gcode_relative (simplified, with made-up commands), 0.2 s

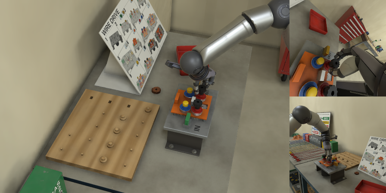R 438 -266 155, 0 0 -100, -60 -80 0, 35, tips 12 15 104, 20 63 105, 5 63 105, -8 33 54. Base. Camera 534 732 1075, 7 -71 -70, -99 -10 1

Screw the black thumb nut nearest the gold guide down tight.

G91 G1 X0.0 Y0.0 Z0.0 A0.1 B0.0 C19.9 S35.1
